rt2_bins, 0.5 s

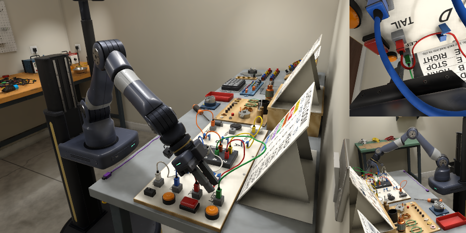R 711 -230 69, 64 1 -77, 0 100 1, 25. Base. Camera 924 -781 511, -46 81 -37, 88 48 -6

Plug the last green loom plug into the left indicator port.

0 82 138 180 89 145 164 117 128 128 128
